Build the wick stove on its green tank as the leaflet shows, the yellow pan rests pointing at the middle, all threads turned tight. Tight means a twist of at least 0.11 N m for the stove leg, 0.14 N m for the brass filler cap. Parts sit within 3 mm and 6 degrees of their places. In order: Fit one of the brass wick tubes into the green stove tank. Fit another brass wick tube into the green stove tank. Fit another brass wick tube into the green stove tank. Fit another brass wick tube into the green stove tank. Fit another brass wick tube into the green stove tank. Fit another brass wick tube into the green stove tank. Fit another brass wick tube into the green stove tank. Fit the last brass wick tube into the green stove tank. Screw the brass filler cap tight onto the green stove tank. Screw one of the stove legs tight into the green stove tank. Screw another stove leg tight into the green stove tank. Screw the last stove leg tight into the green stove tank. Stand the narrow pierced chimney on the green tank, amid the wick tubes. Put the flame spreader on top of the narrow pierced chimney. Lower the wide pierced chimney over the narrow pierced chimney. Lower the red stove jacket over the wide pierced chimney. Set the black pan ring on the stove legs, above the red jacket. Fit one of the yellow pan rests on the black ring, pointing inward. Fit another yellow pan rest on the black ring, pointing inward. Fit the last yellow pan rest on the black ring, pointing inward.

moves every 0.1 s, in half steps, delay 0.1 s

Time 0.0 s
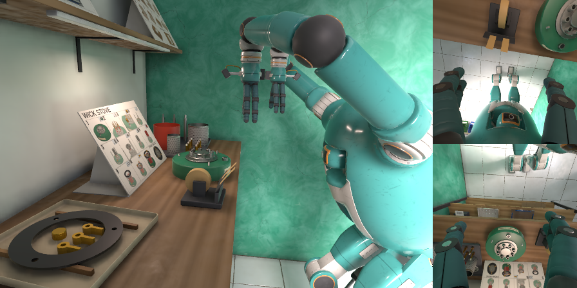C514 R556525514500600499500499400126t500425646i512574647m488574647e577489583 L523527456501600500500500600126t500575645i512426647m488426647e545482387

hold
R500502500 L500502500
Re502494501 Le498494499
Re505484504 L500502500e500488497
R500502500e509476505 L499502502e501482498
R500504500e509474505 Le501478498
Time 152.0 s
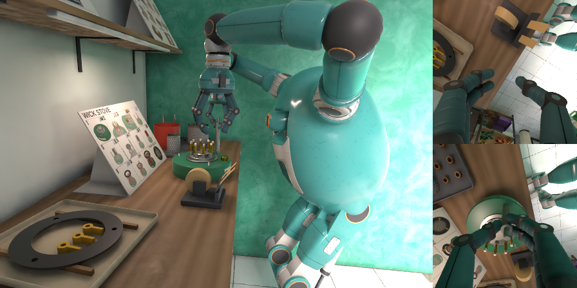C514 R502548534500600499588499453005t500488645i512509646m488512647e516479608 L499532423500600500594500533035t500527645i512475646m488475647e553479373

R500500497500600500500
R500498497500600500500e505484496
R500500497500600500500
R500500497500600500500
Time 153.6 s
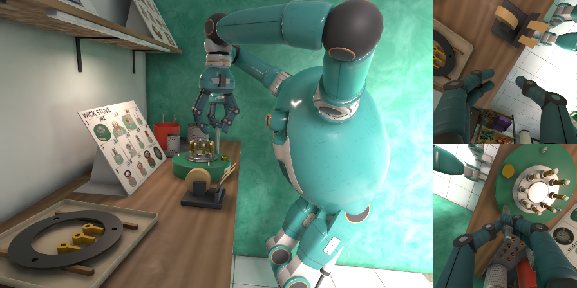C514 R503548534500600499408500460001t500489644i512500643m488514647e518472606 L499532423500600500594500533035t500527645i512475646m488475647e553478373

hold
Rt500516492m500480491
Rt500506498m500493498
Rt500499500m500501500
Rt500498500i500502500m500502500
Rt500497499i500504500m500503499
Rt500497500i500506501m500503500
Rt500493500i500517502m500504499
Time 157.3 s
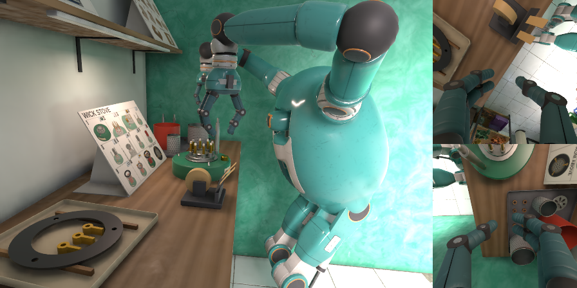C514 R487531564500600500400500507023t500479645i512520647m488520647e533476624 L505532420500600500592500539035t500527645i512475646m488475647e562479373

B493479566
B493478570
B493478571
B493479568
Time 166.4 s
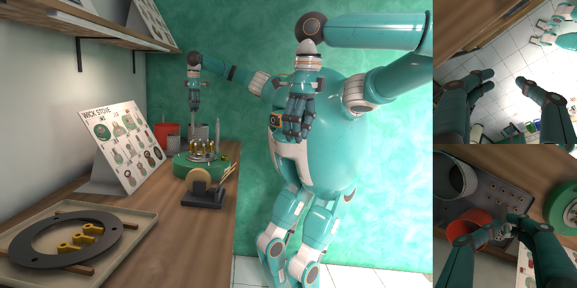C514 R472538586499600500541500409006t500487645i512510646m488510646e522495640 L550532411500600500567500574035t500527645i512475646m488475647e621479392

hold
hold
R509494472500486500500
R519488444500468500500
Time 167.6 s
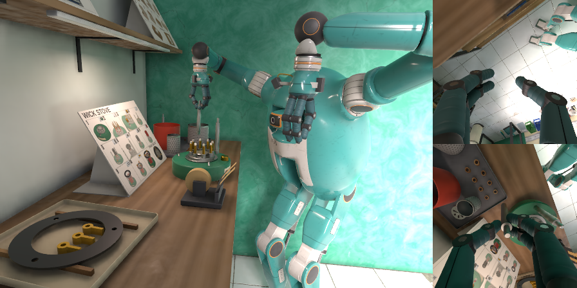C514 R482531554500600500586500449006t500487645i512510646m488510646e501483624 L550532411500600500567500574035t500527645i512475646m488475647e621479392

R514486433500464500500
R513486431500462500500e463466443
R513486431498462499500
R514486433498464499500
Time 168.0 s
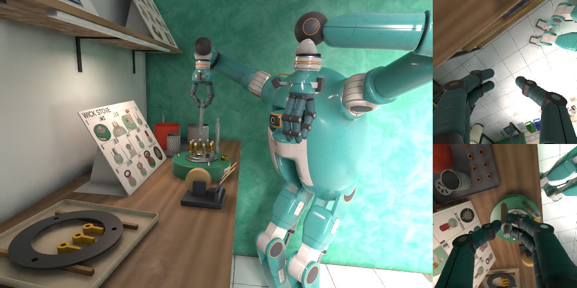C514 R485528541500600500596500472006t500487645i512510646m488510646e494478615 L549532411500600500567500574035t500527645i512475646m488475647e621479392

R514488433500464500500
R513490431500462500500
R513492429498462499500
R513494431500464500500
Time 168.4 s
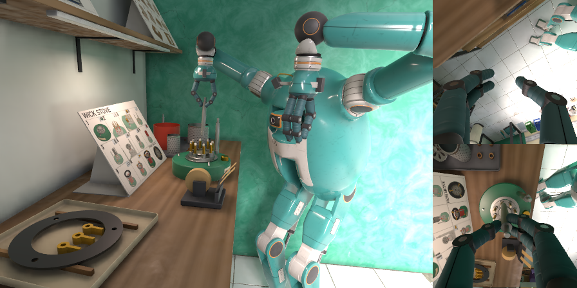C514 R488526525500600500600500501006t500487645i512510646m488510646e487472601 L550532411500600500567500574035t500527645i512475646m488475647e621479392

R513498431500464500500
R511502430498462499500
R511508430498462499500e487488432
R512516433500464500500
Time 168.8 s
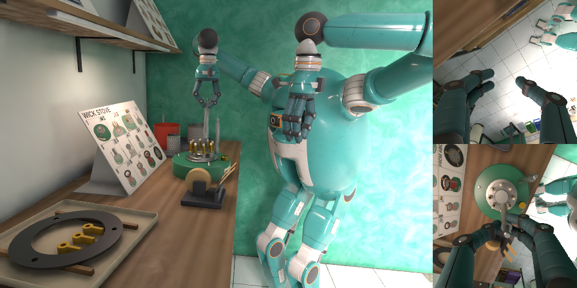C514 R492525508501600500594499533006t500487645i512510646m488510646e481469581 L550532411500600500567500574035t500527645i512475646m488475647e621479392

R511528440500464500500
R509540446498464499500
R505548461497468500500
R503552477499474502500
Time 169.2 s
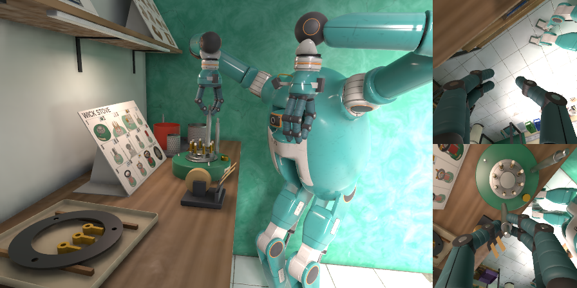C514 R494533495501600500582499557006t500487645i512510646m488510646e478472568 L550532411500600500567500574035t500527645i512475646m488475647e621478392

R503546490500486500500
R502534497
R500518500
Ri500488494
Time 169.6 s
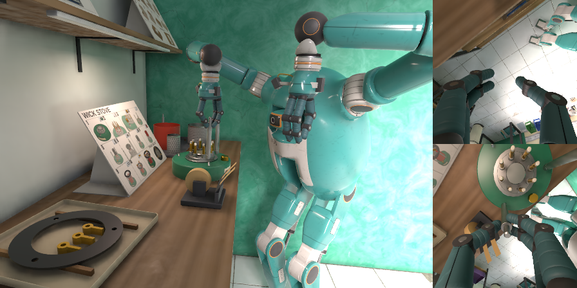C514 R495541493501600501576499564006t500487645i512510646m488510646e477475566 L550532411500600500567500574035t500527645i512475646m488475647e621478392

hold
hold
R502504501502500497500e502496494
R503508500505498496500
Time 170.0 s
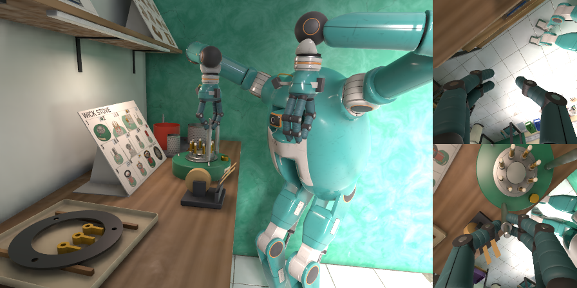C514 R495542493501600501577499564006t500487645i512510646m488510646e477475565 L550532411500600500567500574035t500527645i512475646m488475647e621478392

R501508498
R500508500501500498500
R500506500
R500508500
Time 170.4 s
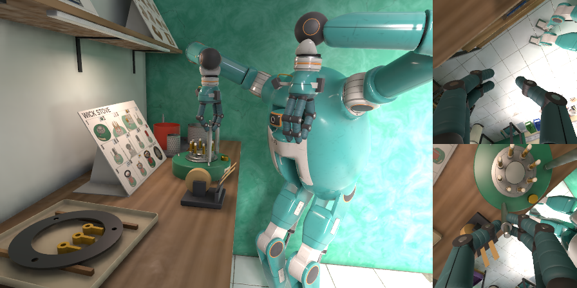C514 R495544493503600503576496565006t500487645i512510646m488510646e476476564 L550532411500600500567500574035t500527645i512475646m488475647e621478392

R502516501
R500522500
R498510499
hold
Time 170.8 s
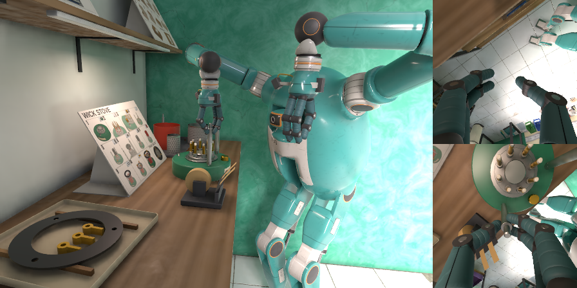C514 R495547493503600503576496565006t500487644i512511646m488510646e476477564 L549532411500600500567500574035t500527645i512475646m488475647e621478392

hold
R500504500
R500504500500508500500t500517492i500485494m500489496
R500504500500546500500t500521489i500482492m500485494
R500504500500584500500t500522489e505486506 Le499500502
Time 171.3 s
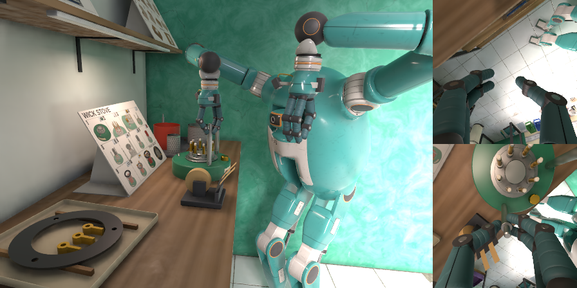C514 R495547493503600502580496559006t500487644i512510646m488510646e476477564 L550532411500600500567500574035t500527645i512475646m488475647e621478392

R499504502500602500500
R500504503500606500500e507484511
R502504501500608500500 Le500506497
R502504501500606500500
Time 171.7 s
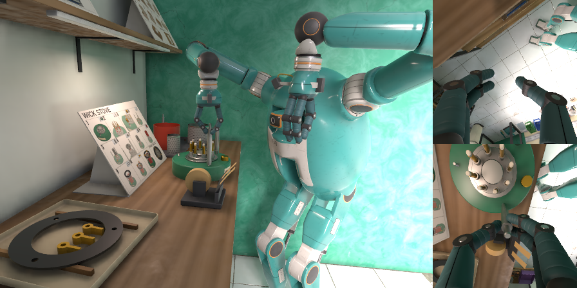C514 R495547493505600500599495488005t500488644i512510646m488510646e478473567 L550531411500600500567500574035t500527645i512475646m488475647e621478392

R502504501500606500500e508482509
R502504501500608500500
R502504501500608500500e511478506
R503504500500606500500
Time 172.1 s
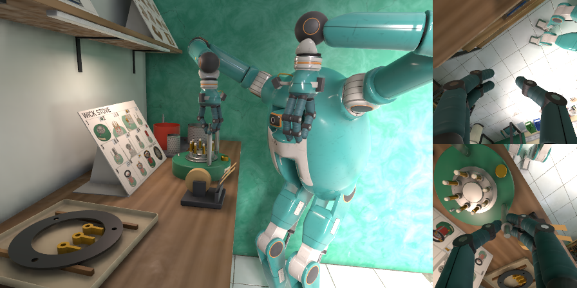C514 R495547494504600497567495426005t500488644i512510646m488510646e479470568 L550532411500600500567500574035t500527645i512475646m488475647e621479392

R503504500500606500500e512478497
R503504500500606500500
R503504500500606500500e515476491
R503504500500606500500
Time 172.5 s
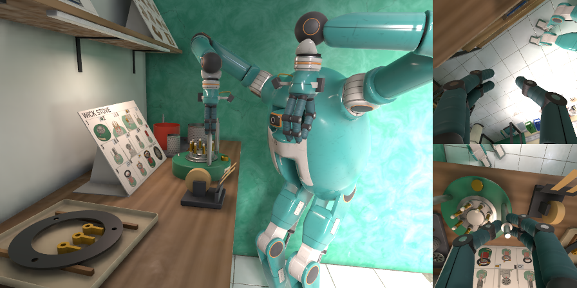C514 R495547494500600495484495401005t500488644i512510646m488510646e483464567 L550532411500600500567500574035t500527645i512475646m488475647e621479392

R503504500500606500500e517474488
R501504498500606500500
R501504498500606500500e520472480
R501504498500608500500
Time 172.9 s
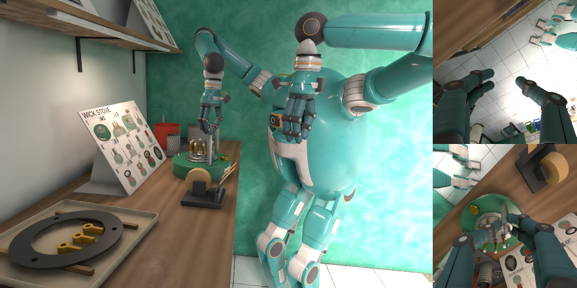C514 R496547494497600496424495435005t500488644i512510646m488510646e485460565 L550532411500600500567500574035t500527645i512475646m488475647e621479392

R501504498500608500500e510488480
R501504498500606500500
R500504497500606500500e500502487
R500504497500608500500
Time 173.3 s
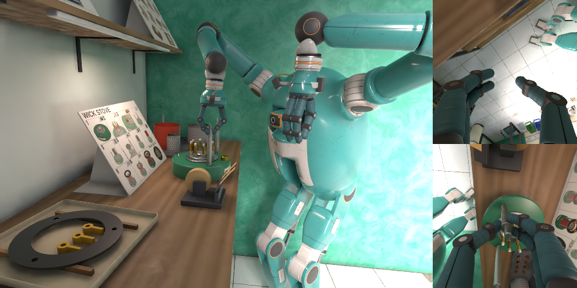C514 R496547494495600499401495510005t500488644i512510646m488510646e489456562 L550532411500600500567500574035t500527645i512475646m488475647e621479392

R500504500500606500500
R500504500500598500500
R500504500501562498500i500481491
hold
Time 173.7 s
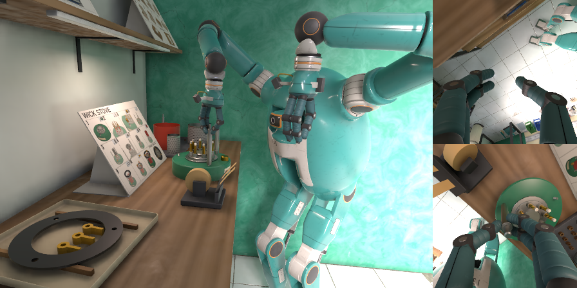C514 R496547493496600502436496577005t500488644i512510646m488510646e490454559 L550532411500600500567500574035t500527645i512475646m488475647e621479392

R502504501500504500500
hold
hold
Rt500516492i500486493m500488495
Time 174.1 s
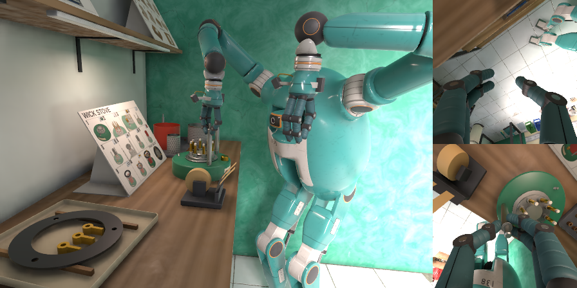C514 R496547493497600503444496583006t500487644i512511646m488510646e491454558 L550532411500600500567500574035t500527645i512475646m488475647e621479392

Rt500506498i500495498m500496499
Rt500499500i500501500m500501500
Rt500498500i500502500m500502500
Rt500497500i500503500m500503500
Rt500496500i500504500m500504500
Ri500503500m500504500
Ri500502500
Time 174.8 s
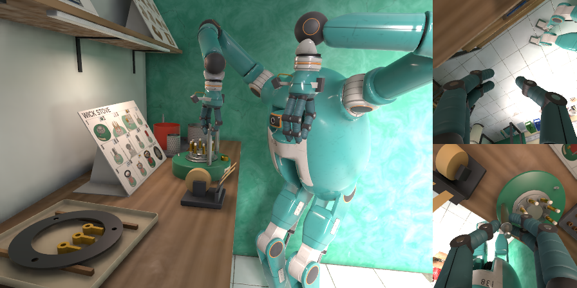C514 R496547493497600503444496583014t500483645i512515646m488514646e490454558 L550532411500600500567500574035t500527645i512475646m488475647e621479392

Rt500501500
Rt500501500i500502500m500502500
R500500500500494500500t500499500m500502500
R500500500498456499500e496504505
R500500503498416499500
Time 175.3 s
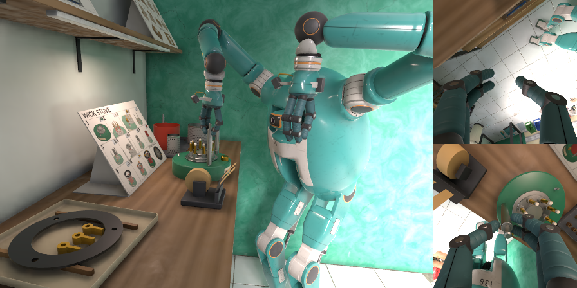C514 R496547493497600502439496579018t500482645i512518646m488517646e490454558 L550532411500600500567500574035t500527645i512475646m488475647e621479392

R500500503500400500500m500501500
R499502502500396500500t500499500
R499500502501396498500e482522516
R498500503501398498500
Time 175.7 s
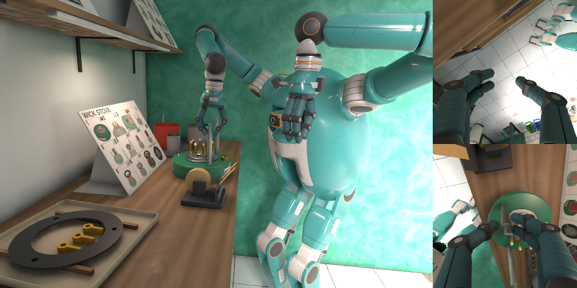C514 R496547494496600499400496505020t500481645i512518646m488518646e486460563 L549532411500600500567500574035t500527645i512475646m488475647e621479392

R499500502501398498500
R499500502500396500500e485522516
R499500502500396500500
R497500500501396498500
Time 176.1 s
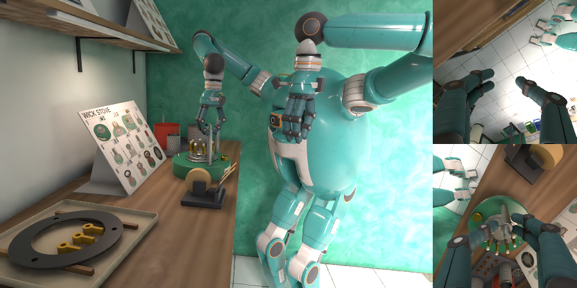C514 R496547494498600497426496433020t500481645i512518646m488518646e482465566 L550532411500600500567500574035t500527645i512475646m488475647e621479392

R497502500501396498500e489520504
R498500499501396498500
R498500499501396498500
R497500500500396500500e490520503
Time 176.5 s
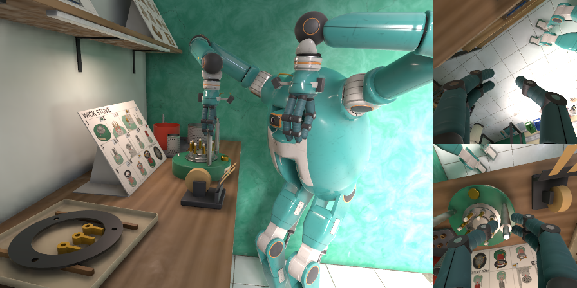C514 R495547494501600497486497401020t500481645i512518646m488518646e480468567 L550532411500600500567500574035t500527645i512475646m488475647e621479392

R497500500502396501500
R500500500502396501500
R498500499502396501500e492516497
R498500499500398500500
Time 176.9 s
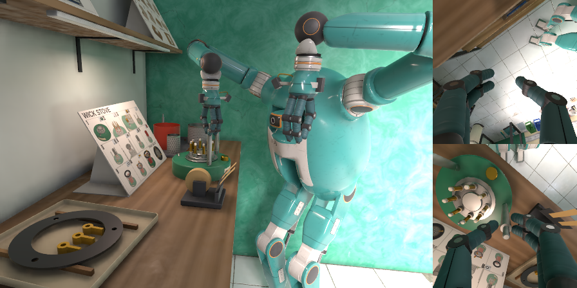C514 R495547494502600498561498421020t500481645i512518646m488518646e478473567 L550532411500600500567500574035t500527645i512475646m488475647e621479392

R500500497500396500500e494514495
R500500497502396501500
R501500498502396501500
R500502500500396500500e495514496
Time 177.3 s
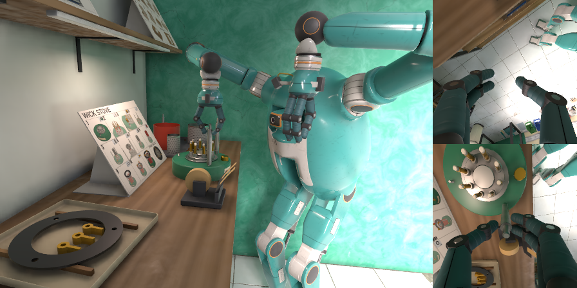C514 R495547493501600500600499497020t500481645i512518646m488518646e476477566 L550532411500600500567500574035t500527645i512475646m488475647e621479392

R501500498500396500500
R501500498500398500500
R501500498500396500500e496510499
R500500500499396502500
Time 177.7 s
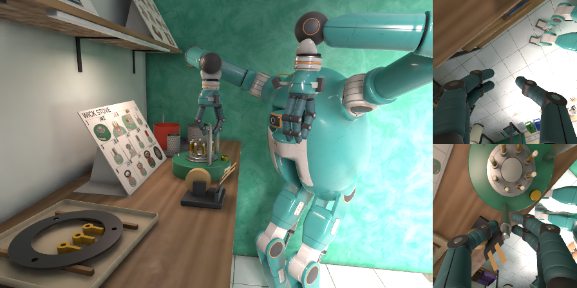C514 R495547493501600500579499562020t500481645i512518646m488518646e475480566 L550532411500600500567500574035t500527645i512475646m488475647e621479392

R502500501499396502500
R502500501500404500500
R501500498500440500500e500502497
R498500499500478500500
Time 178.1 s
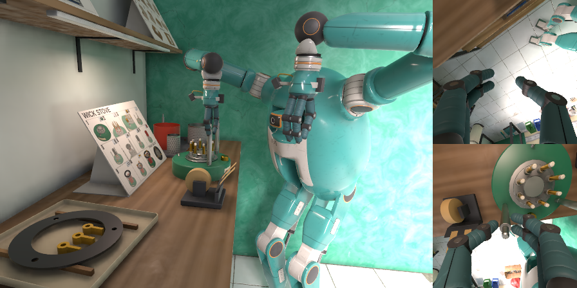C514 R495547493500600499516501599020t500481645i512518646m488518646e474483566 L549532411500600500567500574035t500527645i512475646m488475647e621479392

hold
hold
Rt500503500i500496500m500497500
Rm500496500
Rt500503500i500496500m500496500
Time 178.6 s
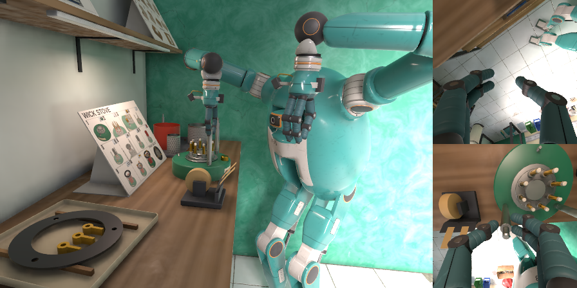C514 R495547493500600499514501599018t500482645i512516646m488517646e474482566 L550532411500600500567500574035t500527645i512475646m488475647e621479392

Rt500503500i500496500m500496500
Rt500503500i500496500m500496500
Rt500503500i500496500m500496500
Rt500498500i500495500m500501500
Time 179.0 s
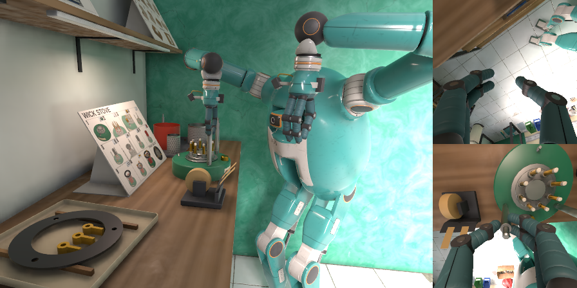C514 R495547493500600499514501599010t500485645i512512647m488513647e474482566 L550532411500600500567500574035t500527645i512475646m488475647e621479392

Rt500503499i500497499m500497499
Rt500512495i500491496m500490496
Rt500518492i500489494m500486494
R501500498500508500500t500516493
R500500500500544500500i500489495
R500500500500582500500
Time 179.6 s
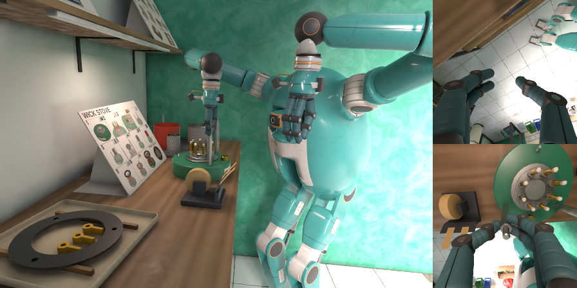C514 R495547493500600499521501598007t500487644i512509646m488512646e474482566 L549532411500600500567500574035t500527645i512475646m488475647e621479392

R500500500500600500500e504486501
R500500500500602500500t500516493m500486495
R502500501500602500500t500518491i500487494m500485493e504482501
R502500501499604502500t500520490i500485494m500483493
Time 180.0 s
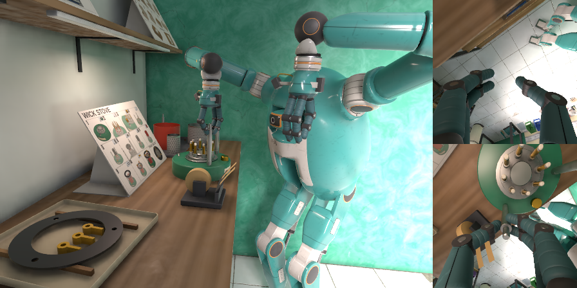C514 R495547493501600500582500558006t500487644i512509646m488512646e475479566 L549532411500600500567500574035t500527645i512475646m488475647e621479392

R500500500499602502500t500522489i500484493m500482492
R500500500500602500500i500485493e508482499
R500500500500604500500
R501500498500604500500
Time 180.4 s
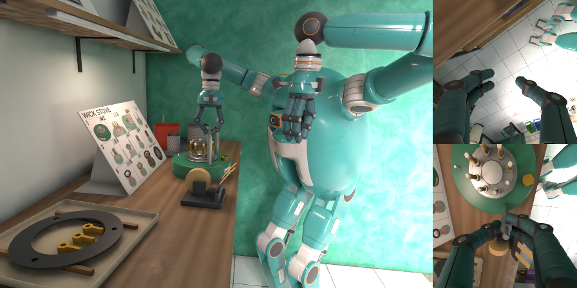C514 R495547494500600500599500483006t500487644i512509646m488511646e477476566 L550532411500600500567500574035t500527645i512475646m488475647e621479392

R501500498500602500500e507484498
R501500498499602502500
R501500498499604502500
R501500498500604500500e508482499
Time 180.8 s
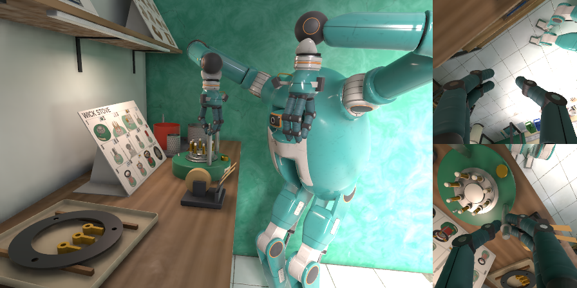C514 R495547494500600500558500419006t500487644i512509646m488511646e478473566 L550532411500600500567500574035t500527645i512475646m488475647e621479392

R501500498500602500500
R501500498500602500500e510480497
R501500498500604500500
R501500498500604500500e511480496
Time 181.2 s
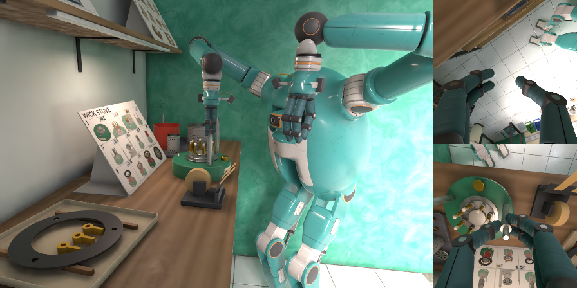C514 R496547494501600500483500401006t500487644i512509646m488511646e480468565 L550531411500600500567500574035t500527645i512475646m488475647e621478392

R500500500500602500500
R500500500500602500500e514478495
R500500500500602500500
R501500498500602500500
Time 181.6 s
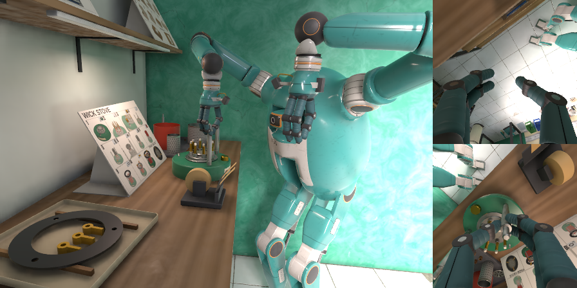C514 R496547494501600499419500442006t500487644i512509646m488511646e483464564 L550532411500600500567500574035t500527645i512475646m488475647e621479392

R500500500500604500500e515480491
R500500500500604500500
R500500500502602501500
R500500500500602500500e519476489
